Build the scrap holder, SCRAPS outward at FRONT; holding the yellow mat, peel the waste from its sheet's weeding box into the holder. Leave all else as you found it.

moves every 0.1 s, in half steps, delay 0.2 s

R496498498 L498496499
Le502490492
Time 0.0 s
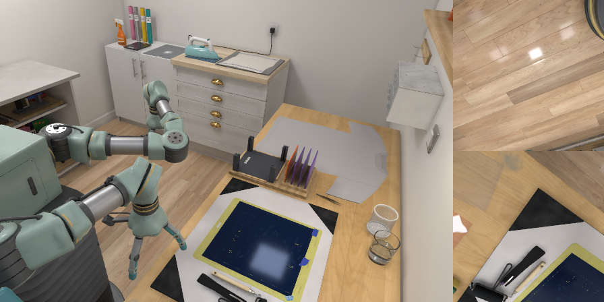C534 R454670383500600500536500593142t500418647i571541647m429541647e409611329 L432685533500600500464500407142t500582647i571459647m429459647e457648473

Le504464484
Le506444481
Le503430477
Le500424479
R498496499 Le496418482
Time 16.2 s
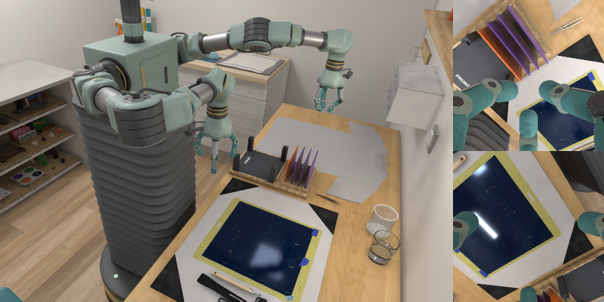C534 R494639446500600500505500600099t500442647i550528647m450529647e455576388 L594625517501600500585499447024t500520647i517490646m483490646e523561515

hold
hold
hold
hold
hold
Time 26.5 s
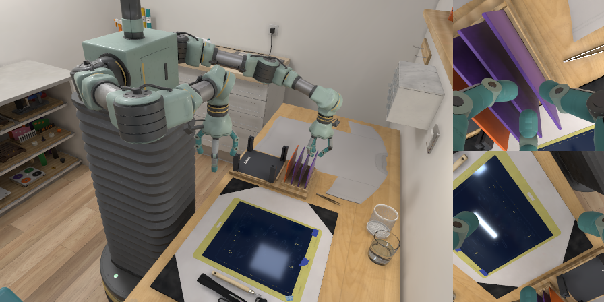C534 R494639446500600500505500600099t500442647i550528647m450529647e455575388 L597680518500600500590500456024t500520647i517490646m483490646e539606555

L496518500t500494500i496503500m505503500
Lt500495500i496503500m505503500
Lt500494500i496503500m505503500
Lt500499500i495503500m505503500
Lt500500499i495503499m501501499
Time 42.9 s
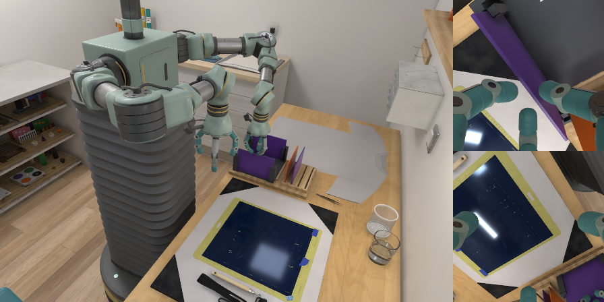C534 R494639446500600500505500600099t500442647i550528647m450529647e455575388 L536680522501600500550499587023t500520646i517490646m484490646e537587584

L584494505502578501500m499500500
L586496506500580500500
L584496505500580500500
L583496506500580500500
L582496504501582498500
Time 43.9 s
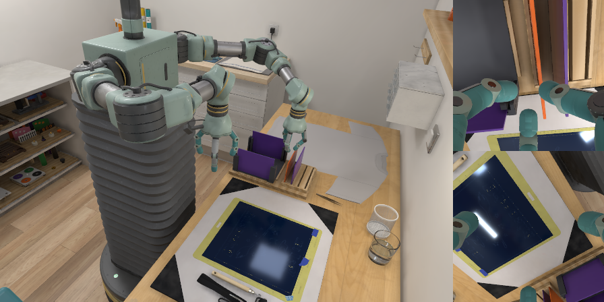C534 R494639446500600500505500600099t500442647i550528647m450529647e455575388 L572677523500600500600500494024t500520646i517490646m483490646e538594580

L522496501499526497500
L509496500
hold
L497498501500500500500
hold
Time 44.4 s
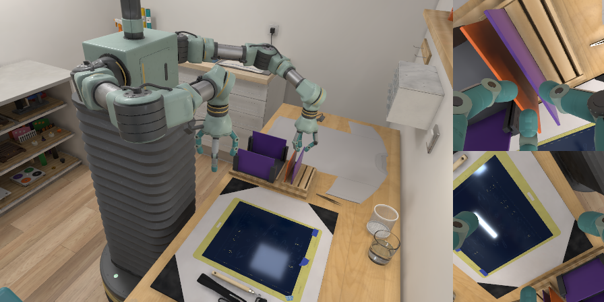C534 R494639446500600500505500600099t500442647i550528647m450529647e455575388 L584676524500600500590500456024t500520646i517490646m483490646e538598575

hold
L497514501e504506484
L497532501
L497544501
L496542500t500496500i497502500m503502500
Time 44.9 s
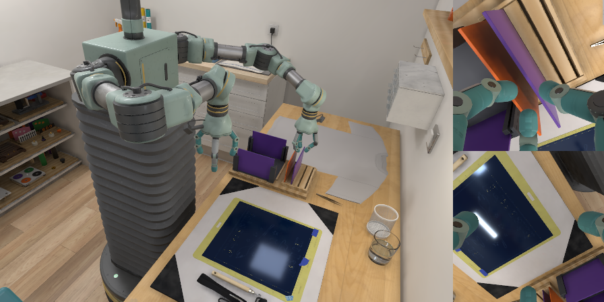C534 R494639446500600500505500600099t500442647i550528647m450529647e455575388 L584678524500600500590500456024t500520646i517490646m483490646e539598575

L496536500m504502500
L497528501t500496500i496502500m504502500
Lt500496500i496502500m504502500
Lt500496500i496502500m504502500
L496498500t500496500i496503500m504503500
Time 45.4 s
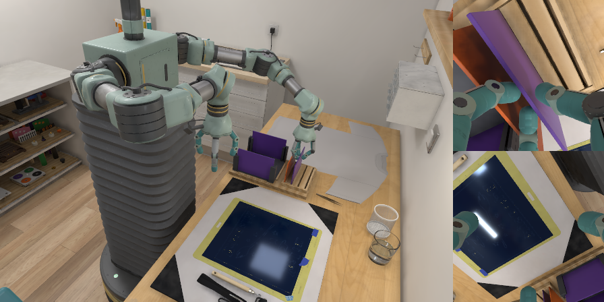C534 R494639446500600500505500600099t500442647i550528647m450529647e455575388 L584687524500600500590500456016t500515646i514492646m486492646e538603573

Lt500496500i496503500m504503500
Li496503500m504503500
Lt500501500i496503500m500500499
Li495503500
L497494501i495504499m499500499
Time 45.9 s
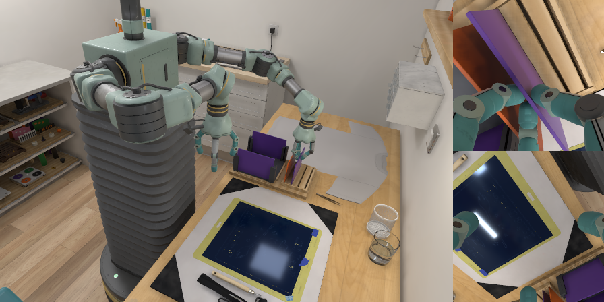C534 R494639446500600500505500600099t500442647i550528647m450529647e455575388 L584688524500600500590500456006t500511647i509494647m491494647e538604573

L498480499t500486493i485509489m516510491
L498462499t500474485i473516475m529517478
L498438499t500467476i466521462m536521464
L496420500i467520464m534520466
L496400500t500469477
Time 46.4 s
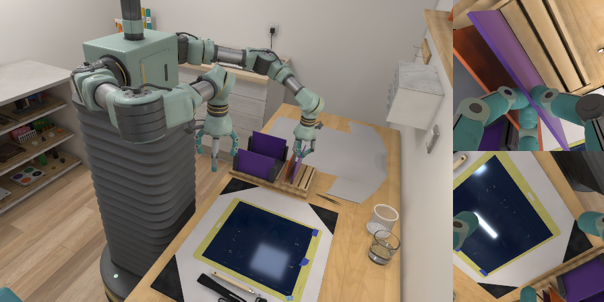C534 R494639446500600500505500600099t500442647i550528647m450529647e455575388 L584684524500600500590500456000t500510646i504496646m494496645e538602573

Re503504499 L496386500t500470478e502436505
Re503506499 L493380501e501432507
L481388506e497436514
L449426522e488456543
L418462538e479470568
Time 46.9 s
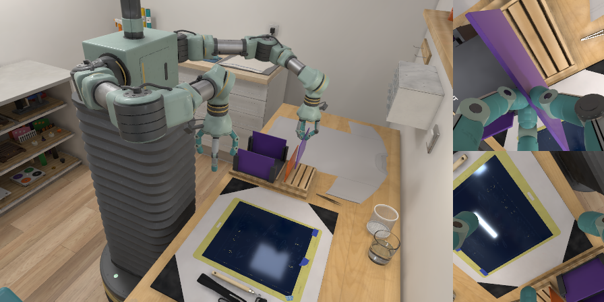C534 R494638446500600500505500600099t500442647i550528647m450529647e455575388 L583661524501600500590499456000t500510646i504496645m495496644e538589577

L407494545
L416512538
L444534524
L472548510
L490550501
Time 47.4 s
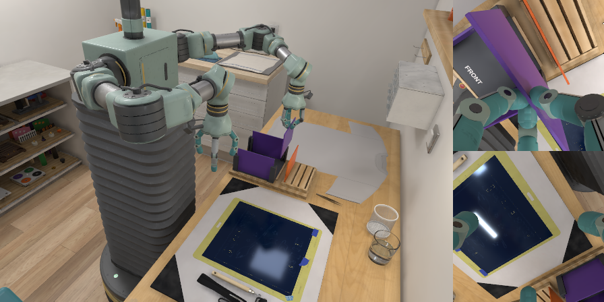C534 R493639447500600500505500600099t500442647i550528647m450529647e455575388 L567656532501600500590499456000t500510646i504496645m495496644e534582592

L498538499
L498520499
hold
hold
hold
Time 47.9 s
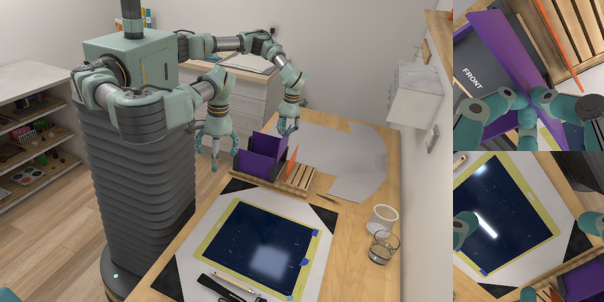C534 R494639446500600500505500600099t500442647i550528647m450529647e455575388 L565665533500600500590500456000t500510646i504496645m495496644e534588594

hold
hold
L496500500500502500500
L493502501
L492506502
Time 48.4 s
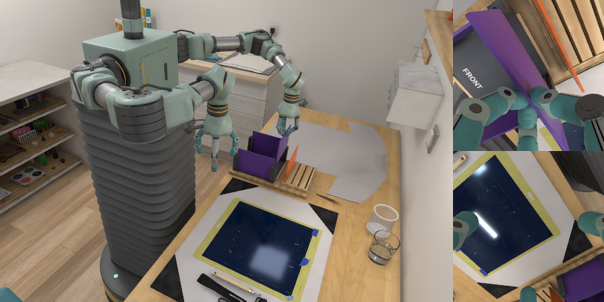C534 R494639447500600500505500600099t500442647i550528647m450529647e455575388 L565665533500600500590500456000t500510646i504496645m495496644e534588594

L493506501
L496508500
L496508498
L498508499
L497508501
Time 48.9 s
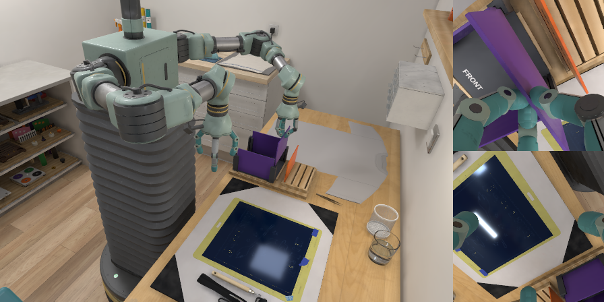C534 R494639447500600500505500600099t500442647i550528647m450529647e455575388 L565667533500600500589500455000t500510646i504496645m495496644e533589594

L497504501
hold
hold
L496516498
L496536498
L497554501
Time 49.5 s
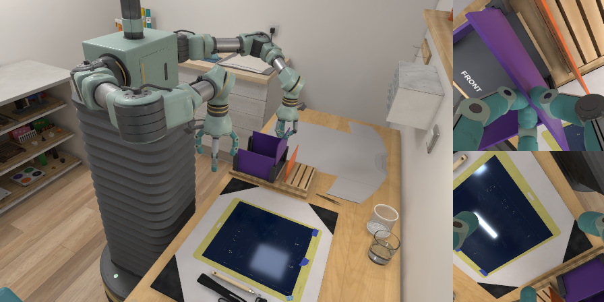C534 R494639447500600500505500600099t500442647i550528647m450529647e455575388 L565669533500600500589500455000t500510646i504496645m495496644e534590594

L497560501
L497558501
L496550498t500476485i473517475m527516477
L496534498t500491496i490506493m510506494
L497520501t500501500i501500500m499500500
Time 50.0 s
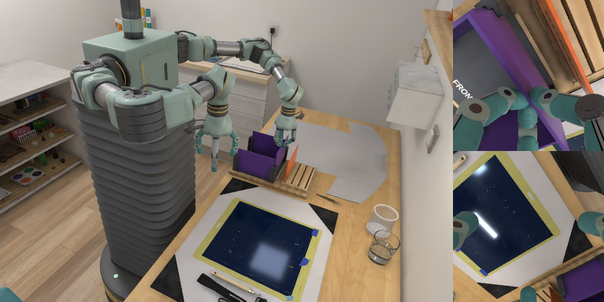C534 R494639446500600500505500600099t500442647i550528647m450529647e455575388 L565681533500600500590500455000t500509646i504496645m495496644e534597592

L497508501t500502500i501499500m498499500
Lt500503499i502499499m498499499
Lt500503499i503499499m497499499
L496494498t500508500i509496500m493496501
L498474499i509496501m492496502
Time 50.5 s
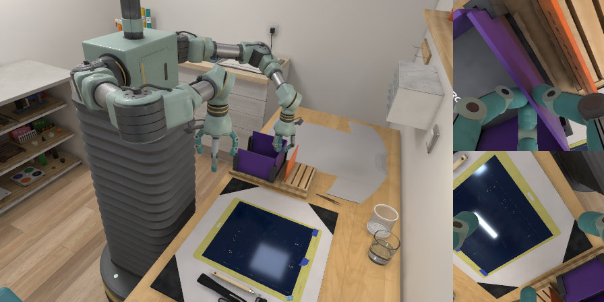C534 R494639447500600500505500600099t500442647i550528647m450529647e455575388 L565686533500600500589500455005t500513646i506494646m492494645e534600591

L502452496t500504501i508497501e506472494
L527442487
L552450476m498499500
L563468468
L556484471m499500500
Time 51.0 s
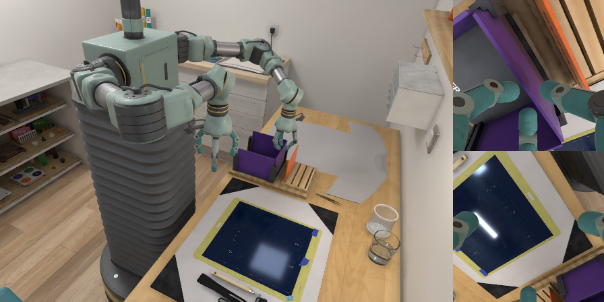C534 R494639447500600500505500600099t500442647i550528647m450529647e455575388 L566680533500600500589500455022t500520647i516491646m484490646e534596591

L533494481
hold
L500496500501498498500
hold
hold
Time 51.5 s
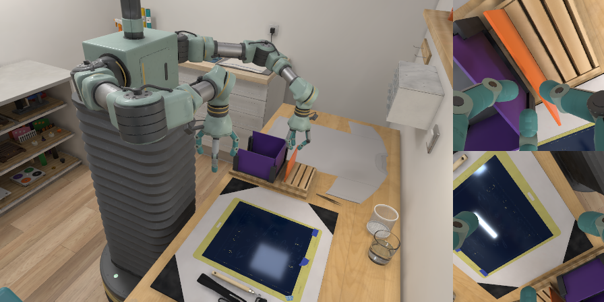C534 R494639446500600500505500600099t500442647i550528647m450529647e455575388 L577677527500600500590500455024t500520647i517490646m483490646e537596582

L498516499
L498534499
L496546498
L497544501t500495500i497502500m503502500
L497536501i496502500m504502500
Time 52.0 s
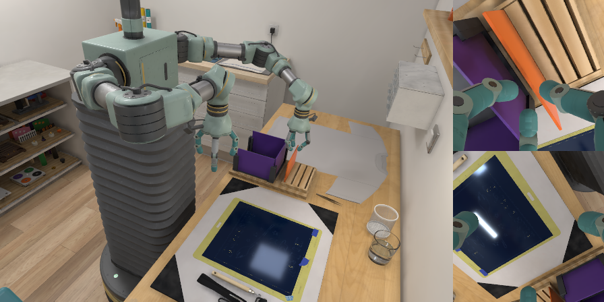C534 R494639446500600500505500600099t500442647i550528647m450529647e455575388 L577679527500600500590500456024t500520647i517490646m483490646e537598581

L497528501t500494500i496502500m504502500
Lt500494500i496502500m504502500
L496504500t500494500i496502500m504502500
Lt500494500i496502500m504502500
Lt500499500i495503500m504503500
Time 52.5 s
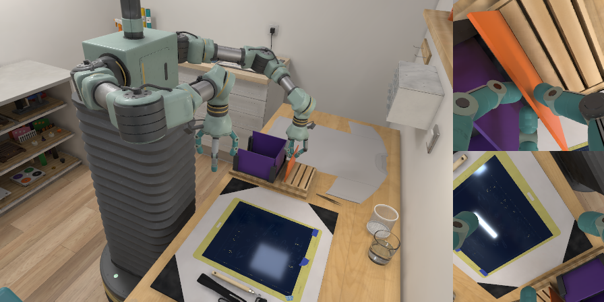C534 R494639447500600500505500600099t500442647i550528647m450529647e455575388 L577688527500600500590500456013t500513647i513493647m487492646e537603580

Lt500500499i495503500m500501500
Li495504499
Li494504499
L498494499t500486493i485510489m516510490
L498480499t500474484i472517475m530517477
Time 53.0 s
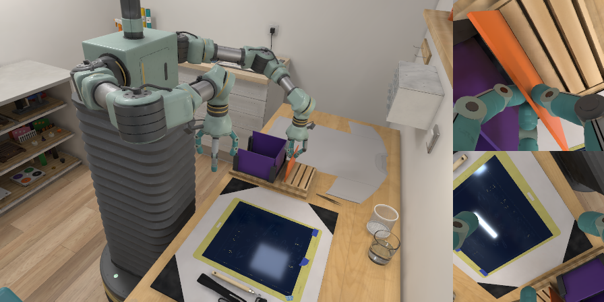C534 R494639446500600500505500600099t500442647i550528647m450529647e455575388 L577688527500600500590500456007t500512647i508494648m490494647e537603580

L498460499t500466476i466521462m536521465
L497434501t500468476i467521464e504462505
L496414500t500469477e503450506
L496396500e503444506
L496382500e500438509
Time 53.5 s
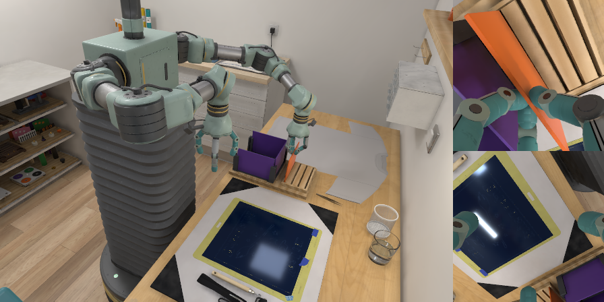C534 R494639446500600500505500600099t500442647i550528647m450529647e455575388 L577682527500600500590500456000t500509646i504495646m494495645e537599581

L486384504e495436513
L471392512
L438430526
L410464540
L393488551
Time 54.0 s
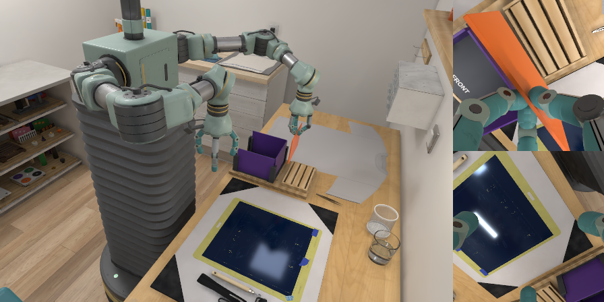C534 R494639446500600500505500600099t500442647i550528647m450529647e455576388 L575658528501600500590499456000t500509646i504495646m494495645e536585586

L386498554
L386498552
L386498550
L386498550e459496562
L388498551e457500563
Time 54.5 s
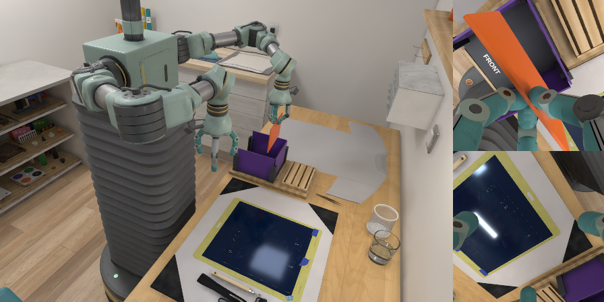C534 R494639447500600500505500600099t500442647i550528647m450529647e455576388 L553654539501600500590499456000t500509646i504495646m494495645e528582604

L395502548
L407514541
L438534526
L468548512
L489548503
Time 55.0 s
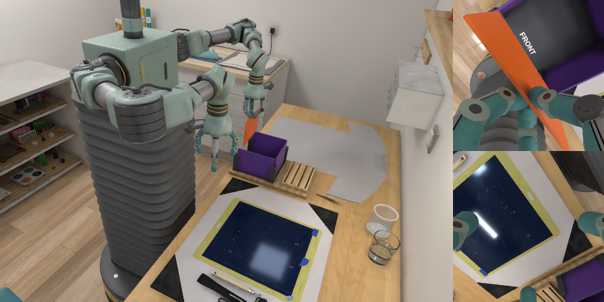C534 R494639447500600500505500600099t500442647i550528647m450529647e455575388 L529655551501600500590499456000t500509646i504495646m494495645e518583619

L498538499
L498522499
hold
hold
hold
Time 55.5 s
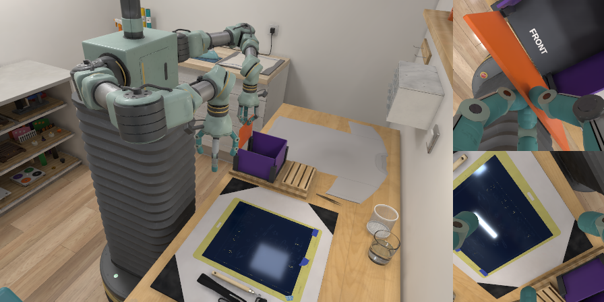C534 R494639446500600500505500600099t500442647i550528647m450529647e455575388 L526665553500600501590500456000t500509646i504495646m494495645e518588620

hold
L497496496500502500500
L497498496500504500500
L498502495500504500500
L497506496
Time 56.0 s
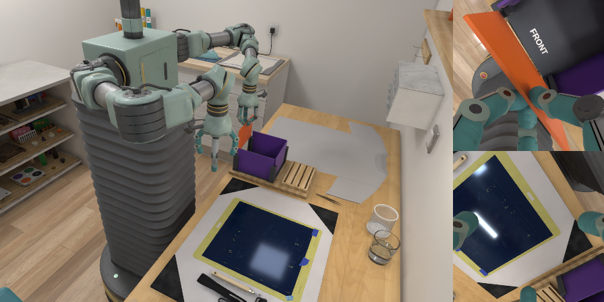C534 R494639447500600500505500600099t500442647i550528647m450529647e455575388 L525665553500600500590500456000t500509646i504495646m494495645e518588620

L498508499500502500500
L497508501
L498508499
L496508498
L496508498
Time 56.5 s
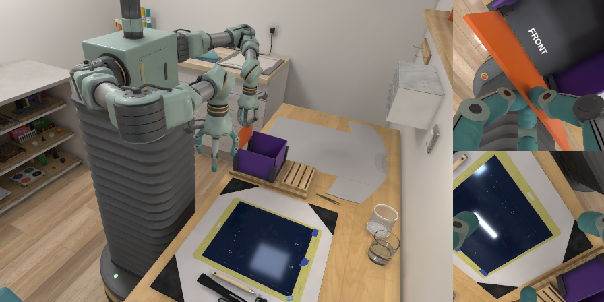C534 R494639447500600500505500600099t500442647i550528647m450529647e455575388 L525667552500600500589500454000t500509646i504495646m494495645e518589619

L497506501
hold
hold
L496496498
hold
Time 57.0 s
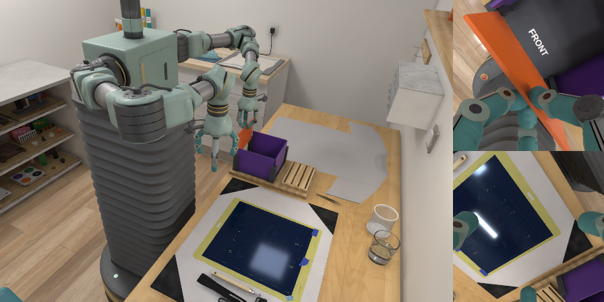C534 R494639447500600500505500600099t500442647i550528647m450529647e455575388 L525669552500600500589500454000t500509646i504495646m494495645e518590619

L496498498
L498516499
L498536499
L498554499
L496560500
L497556501
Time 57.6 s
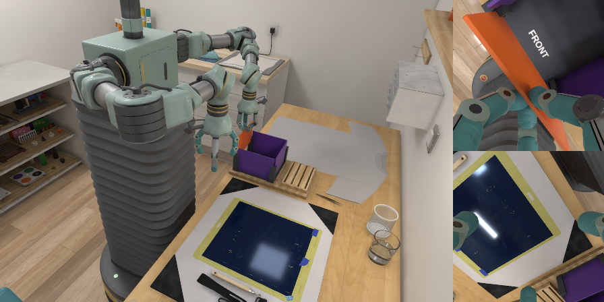C534 R494639447500600500505500600099t500442647i550528647m450529647e455575388 L525674552500600500589500454000t500509646i504495646m494495645e519592619

L496548500t500476484i473517475m527517477
L498534499t500491495i490507493m510506493
L496520498t500501500i501500500m499500500
L498508499t500502500i502499500m498499500
R495498497500498500500 Lt500503500i502499500m498499500
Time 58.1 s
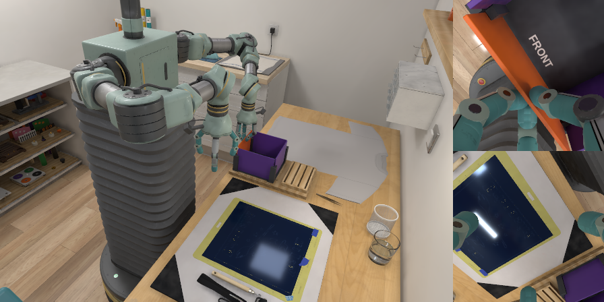C534 R494639447500600500505500600099t500442647i550528647m450529647e455575388 L525686552500600500589500454001t500510646i504495646m493495645e520598616

R483506489500490500500 L498498499t500503499i503499499m497499499
R473518479500482500500 L498494499t500509500i511495500m492496501
R469540474500484500500 L496472498t500507500i513495500m490496501
R472558476501488503500 L497448494t500503501i509498501m494498502
R477570483 L501436469500506500500t500508500i510496501m491495501e520464479
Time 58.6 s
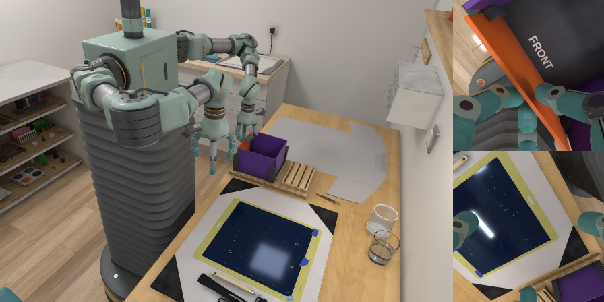C534 R491641444500600500498500600099t500442647i550528647m450529647e453577386 L526686552500600500589500454016t500517646i511491646m487492645e520598616

R483574489501498503500 L504442438500512500500t500516500i514493500m486492500e542468448
R489576492501500503500 L508462406500518500500t500523500i519489500m480488500
R493574492 L508482384500522500500t500526500i523487500m476487500
R492576493501500503500 L511494371500524500500t500526500i524486500m475486500
R491576495 L510498369500524500500t500527500i524486500m475486500
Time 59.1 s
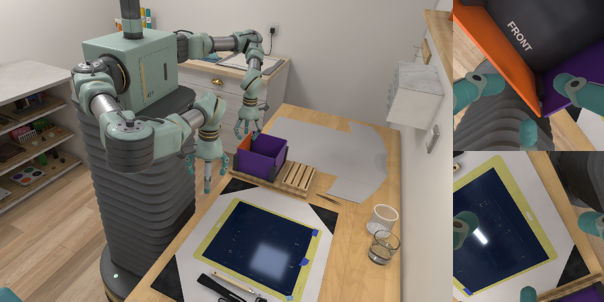C534 R487657441498600501494499600099t500442647i550528647m450529647e450590383 L526675540500600500585500447059t500538647i532482647m468481647e526592609

R489574494504500502500e486568501 L510498369500526500500t500527500i524486500m476486500
R489574494e483568502 L509498371500528500500t500520500i521488499m480488499
R491574495501500503500e487568507 L510504373500528500500
R492574498501500503500e489560508 L510516376498528499500t500507499
R493574496 L509542387498524499500
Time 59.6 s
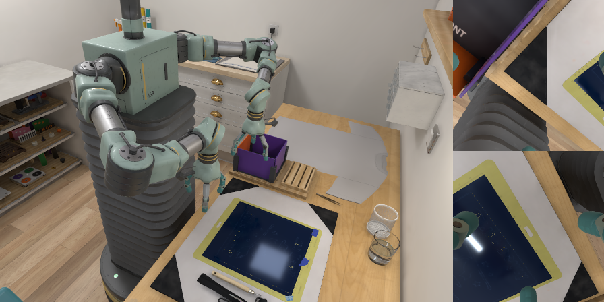C534 R486674440496600502494498600099t500442647i550528647m450529647e447604383 L529675513500600501574501432136t500576647i565462647m434462647e538593578

R493574496502500501500 L509568400498520499500t500502499
R493576496501500503500 L507588415498516499500
R493574496 L506596430498514499500t500499500
R494564499502500501500 L504586450498510499500
R494552499 L503566465499508497500
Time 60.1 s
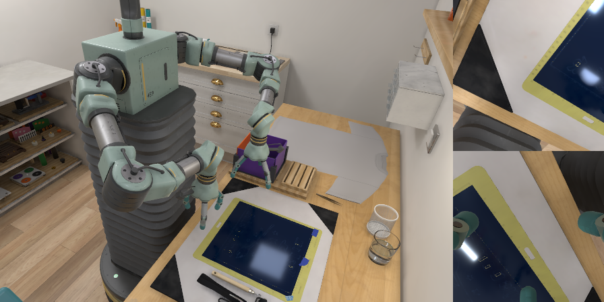C534 R484693438493600503494497600099t500442647i550529647m450529647e444617385 L531689486499600501559501419142t500582646i571459646m429459646e539603553

R496530500500500500500 L501536482
L499514493
hold
hold
hold
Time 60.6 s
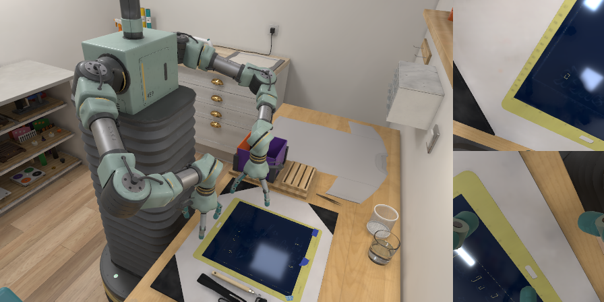C534 R483702438492600503494496600099t500442647i550529647m450529647e442624387 L532700479500600501555500417142t500582646i571459646m429459646e535613544

hold
hold
L500498504
hold
hold
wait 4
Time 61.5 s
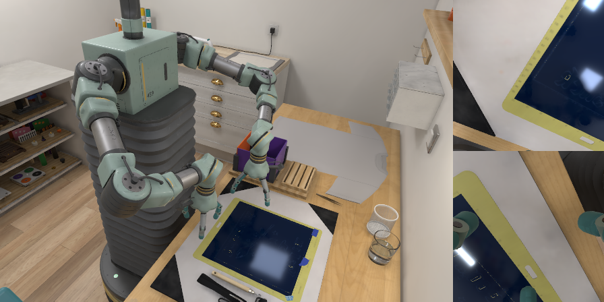C534 R483702438492600503494496600099t500442647i550529647m450529647e442624387 L532701480501600500555500417142t500582646i571459646m429459646e535614544

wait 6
R497514496 Lt500495500i495503500m504503500
R495530493500502500500 Lt500487500i489507500m511507500
R494544490 L499498502t500488500i489506500m511506500
R496544491500502500500 Lt500490500i490506500m510506500
R497540494 Lt500494500i489506500m510506500
R496532498 Lt500496500i489506500m510506500
R497518501 Lt500496500i489506500m510506500
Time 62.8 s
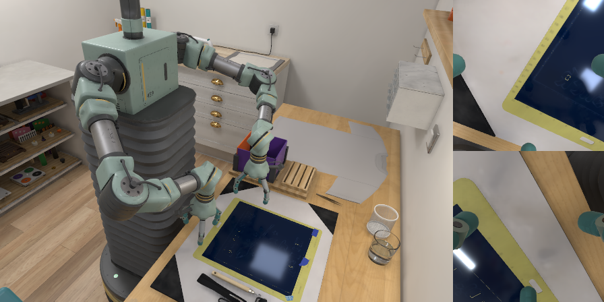C534 R483710436492600504495496600099t500442647i550529647m450529647e440628387 L532701480501600500555500417121t500568647i559466647m441466647e535614544

Lt500494500i489506500m510506500
Lt500492500i489506500m510506500
Lt500491500i490506497m510506498
Lt500491500i490506492m510506494
Lt500491500i489507488m510506490
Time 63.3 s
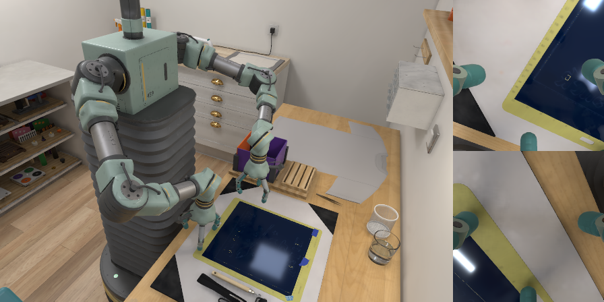C534 R483714436492600504495496600099t500442647i550529647m450529647e439631388 L532701480501600500555500417090t500559647i543475647m456475647e535614544

R499500502 Lt500491500i490506489m511506488
R499506502 Lt500488494i496502494m504502494
R496512503 Lt500488491i497501498m504502496
R496514503 Lt500489488i499501499
R496514503 Lt500490493i498502498m503502498
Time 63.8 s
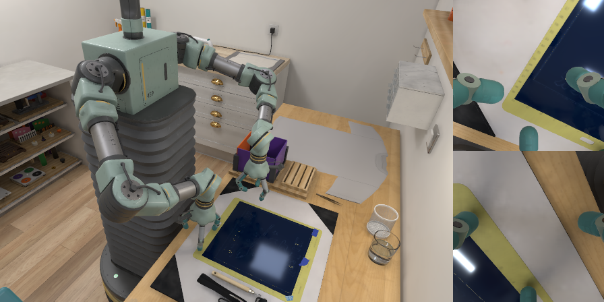C534 R483715436492600504495496600099t500442647i550529647m450529647e439631389 L532701480501600500555500417056t500544645i527484633m472484634e535614544

R497516501m499501500 Lt500489498i488507493m512507493
R496516500 Lt500502502i499500500m501500499
R496516500 Lt500501498i502498502m498499501
R496516500m498502501 Lt500503498
Lt500499496
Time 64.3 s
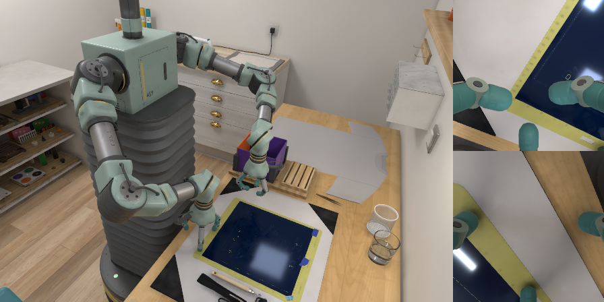C534 R483716436494600503496496600098t500442647i550529647m451528646e439632389 L532700480501600500555500417034t500529636i520488629m479488630e535614544

Rm497501501 Lt500499498
R495516502 Lt500499499i501500500
R495516502502500505500m496501502
Rt500499500
Rm495502502 L497504496497500501500
R493518501m494502501 L492516486494500503500
L482536474490502506500
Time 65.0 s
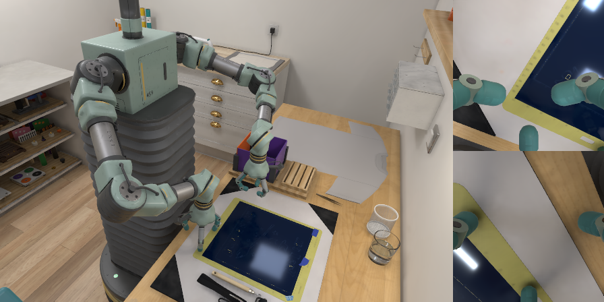C534 R483716436495600503496496600098t500442647i550529647m452528646e438632389 L532701480501600500555500417044t500530632i526485633m474485632e535614544

Rm493503501 L472554460486502508500
L469562456485502508500
Rm492503501 L474556463485502508500
Rt500501500 L483546477488502505500
L491538488
